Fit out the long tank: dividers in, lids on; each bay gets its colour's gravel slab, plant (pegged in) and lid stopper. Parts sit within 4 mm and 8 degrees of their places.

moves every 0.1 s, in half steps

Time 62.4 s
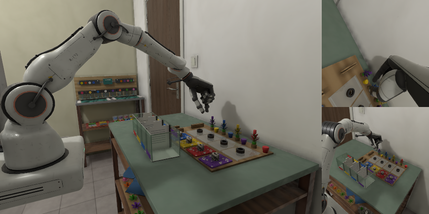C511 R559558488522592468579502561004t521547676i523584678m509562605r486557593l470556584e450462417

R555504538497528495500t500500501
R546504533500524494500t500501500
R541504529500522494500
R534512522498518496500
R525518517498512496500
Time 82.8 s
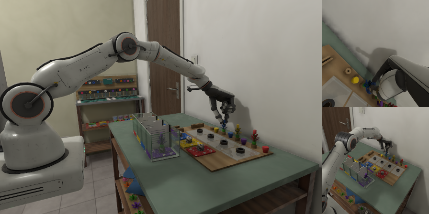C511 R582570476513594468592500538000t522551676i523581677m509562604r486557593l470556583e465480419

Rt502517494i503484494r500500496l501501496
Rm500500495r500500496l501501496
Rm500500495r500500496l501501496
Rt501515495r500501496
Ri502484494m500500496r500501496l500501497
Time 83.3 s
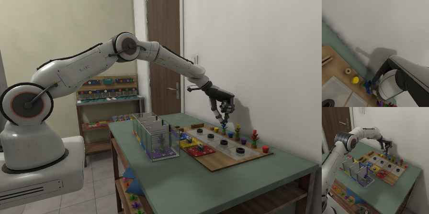C511 R582570476513594468592500538000t522553675i523580677m509562597r486557586l470557577e465480419

Rm500500496r500501496l500501497
R497492497
R490466496t502515495m500500496r500501496l500501497
R474442496500500503500
R440446495496500510500m500501496r499502497l500501498
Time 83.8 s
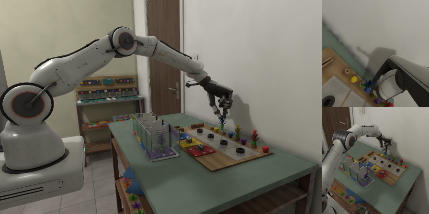C511 R580564476512594468592501538000t522552676i523580677m509562592r486558581l469559573e463476418

R409468494493500517500
R395486495491500519500
R389490495491500519500m500501499r500502499
R391496494491500522500
R389498495491500522500
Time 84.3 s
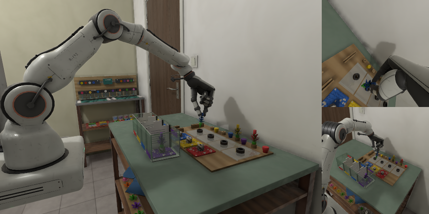C511 R549559475497592462591519538000t522552676i523580677m509564589r486561579l469559572e452462415

R389500495491500522500
R393500494490500520500
R420510493493502517500
R447520496495502512500
R476516497
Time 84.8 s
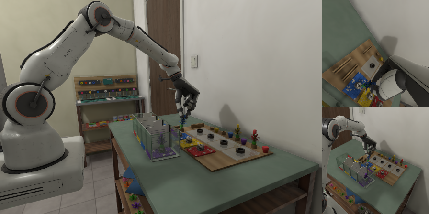C511 R528562474486589456588532536000t522552676i523580677m509564589r486561579l469559572e444456415

R490506496499500504500
hold
hold
R499504499500502506500
R499508499502502510500
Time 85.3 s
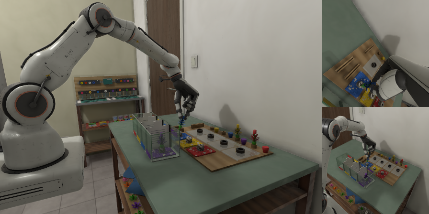C511 R527563474482588456586535536000t522552676i523580677m509564589r486561579l469559572e445457415

R500508497
R500504497
R500504497
R500506497
hold
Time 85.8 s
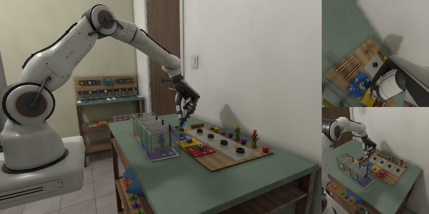C511 R527565474480588457586537536000t522552675i523580677m509564589r486561579l469559572e446458416

R501500499
R503498500
R503500500
R503498500
R501498499500500497500
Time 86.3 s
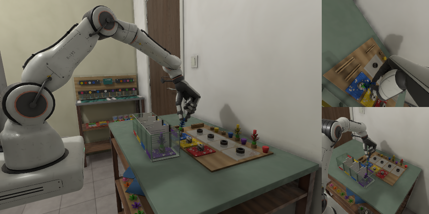C511 R528565474480588457586537536000t522552675i523580677m509564589r486561579l469559572e447459416

R493496493505500486500
R481492488510500477500
R472490486512500471500
R472494486514500469500
R471498488515500468500
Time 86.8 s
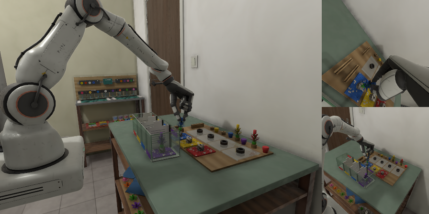C511 R524564472502594466592512538000t521553675i523580677m509564589r486561579l469559572e437449410

R474502487512500471500
R481502491506500484500
R493502496501500496500
R500502497
hold
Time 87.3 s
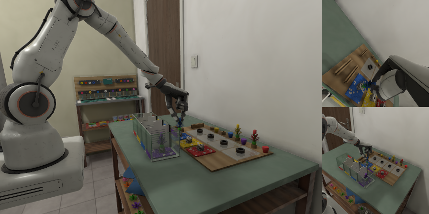C511 R522565472512595470592500539000t521553675i523580677m509564589r486561579l469559572e431445406

R498502496500500500500
R498510496
R498520496
R497526495
R497528495
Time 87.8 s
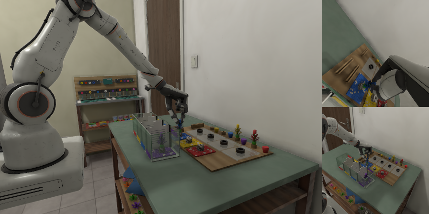C511 R522567472513595470592499539000t521553675i523580677m509564589r486561579l469559572e431446407

R497522495
hold
hold
R498496496
R498480496
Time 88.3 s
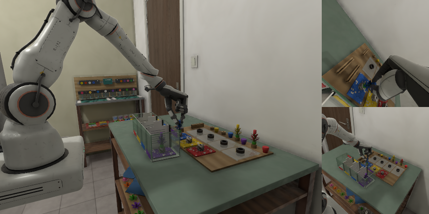C511 R522568472513595470592500539000t521552675i523580677m509564589r486561579l469559572e431446407

R501466499
R503462500
R500474500
hold
hold
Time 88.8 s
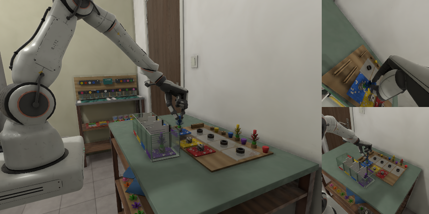C511 R522562472512595470592500539000t521552675i523580677m509564589r486561579l469559572e430444405

hold
Rt504515495
hold
hold
R500498494
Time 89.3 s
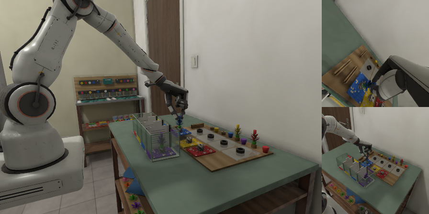C511 R522562472512595470592500539000t522552676i523580677m509564589r486561579l469559572e430445405

hold
hold
R499496499
hold
R497482497
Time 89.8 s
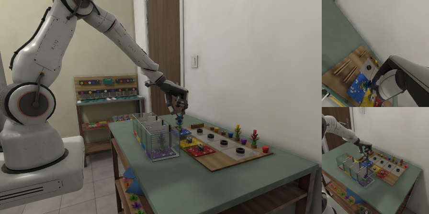C511 R522562472512595470592500539000t522552676i523580677m509564589r486561579l469559572e430444405

R493454493
R487424488
R479404484
R467404476
R456408469
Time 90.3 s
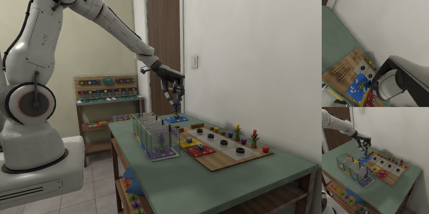C511 R516540468513595471592500539000t522552676i523580677m509564589r486561579l469559572e422439396

R442420459
R430442449
R420466442499502501500
R413486439
R422502444499502501500
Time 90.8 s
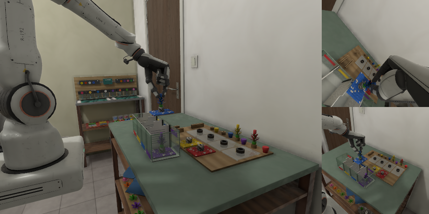C511 R496530454514595471592498539000t522552676i523580677m509564589r486561579l469559572e406433376

R445516459
R467520476
R488512489499500501500
hold
R500500497
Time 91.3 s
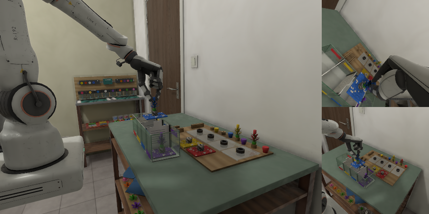C511 R490533450514595471592498538000t522552676i523580677m509564589r486561579l469559572e401433370

hold
hold
hold
R499514499496500502500
R497532497493500502500
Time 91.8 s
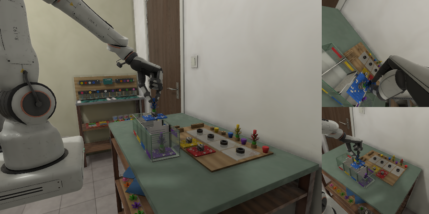C511 R490534450513594470592500538000t522552676i523580677m509564589r486561579l469559572e402433371

R498554496t502515495
R500568497
R500576497
R499578499
R499578499
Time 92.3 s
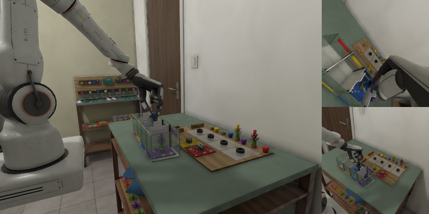C511 R490554450512594467592501538000t522552676i523580677m509564589r486561579l469559572e407434380

R500576497
R500562497
R500544497
R499530499
R499522499
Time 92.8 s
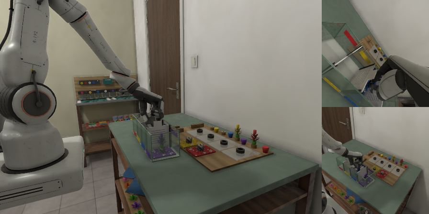C511 R490568450512594468592501538000t522552676i523580677m509564589r486561579l469559572e413435388

R499512499
hold
hold
Rt502511497i502488496
R500500497t501504499i501496499
Rt500499500i500501500
Rt500499500i500501500
Rt500499500i500501500
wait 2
R500498497
Ri499501499
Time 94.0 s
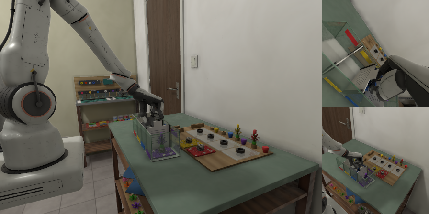C511 R490569450512594468592501538002t522550676i523582677m509564589r486561579l469559572e413436389

Rt500500499
R500498497
hold
Rt500497501i499504501m499498516r500496514l501496512
R500494497t500503500i500499500m500498514r500496513l501496511
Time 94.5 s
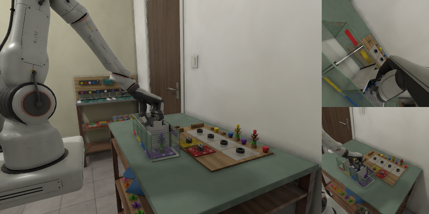C511 R490569450512594468592501538002t522550675i522584677m509563592r486560582l469558574e413436389

R499466499t501509498i501492498m500499508r500498507l501498506
R501436499t500498501i500501501m500501505r500500504l500500503
R514414499t499500500i500501500m500500502r500500502
R535416499t499492502i499506502m500500503
R568450502m500500501r500500501
